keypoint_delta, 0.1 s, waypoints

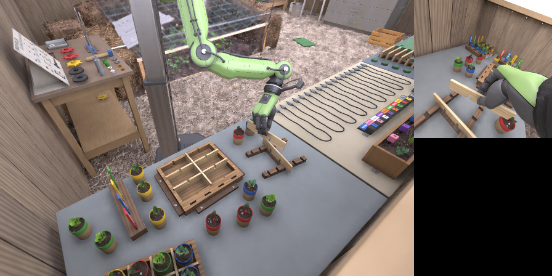R 211 534 586, 9 96 -25, -73 -10 -67, 1, tips 16 38 125, 24 55 125, 8 53 126, -10 43 56. Base. Camera 1485, -1 69 72, 100 2 0

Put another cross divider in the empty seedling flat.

R500500500497499497503501503t501515495i499494499m498492496r500500500 B500500404
